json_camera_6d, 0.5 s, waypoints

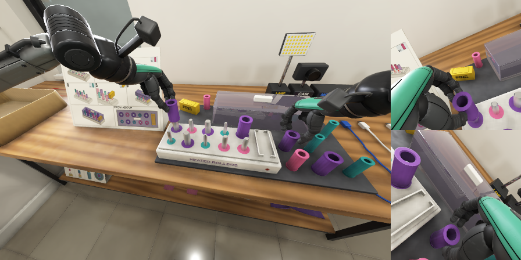R 285 8 376, 6 72 69, -16 -67 72, 42, tips 15 18 125, 24 76 126, 6 75 125, -10 40 66, -21 39 59. L -80 -79 380, 33 65 68, -10 75 -66, 26, tips 15 -25 124, 24 -69 125, 6 -63 125, -10 -43 56, -22 -42 51. Base. Camera 358, -6 -72 -69
{"right": {"position": [0.285, 0.008, 0.376], "rotation": [-0.985, 0.156, -0.072, -0.160, -0.673, 0.722], "gripper": 0.042, "thumb": [0.015, 0.018, 0.125], "index": [0.024, 0.076, 0.126], "middle": [0.006, 0.075, 0.125], "ring": [-0.010, 0.040, 0.066], "little": [-0.021, 0.039, 0.059]}, "left": {"position": [-0.080, -0.079, 0.380], "rotation": [0.938, -0.151, -0.314, -0.100, 0.745, -0.659], "gripper": 0.026, "thumb": [0.015, -0.025, 0.124], "index": [0.024, -0.069, 0.125], "middle": [0.006, -0.063, 0.125], "ring": [-0.010, -0.043, 0.056], "little": [-0.022, -0.042, 0.051]}, "base": [0.000, 0.000, 0.000]}

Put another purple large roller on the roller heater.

{"right": {"position": [0.285, 0.013, 0.381], "rotation": [-0.985, 0.155, -0.073, -0.160, -0.674, 0.721], "gripper": 0.043, "thumb": [0.015, 0.017, 0.125], "index": [0.024, 0.075, 0.126], "middle": [0.006, 0.075, 0.125], "ring": [-0.010, 0.040, 0.066], "little": [-0.021, 0.039, 0.059]}, "left": {"position": [-0.078, -0.050, 0.408], "rotation": [0.938, -0.152, -0.312, -0.099, 0.745, -0.659], "gripper": 0.012, "thumb": [0.016, -0.037, 0.121], "index": [0.023, -0.063, 0.125], "middle": [0.006, -0.059, 0.124], "ring": [-0.010, -0.043, 0.056], "little": [-0.021, -0.041, 0.051]}, "base": [0.000, 0.000, 0.000]}
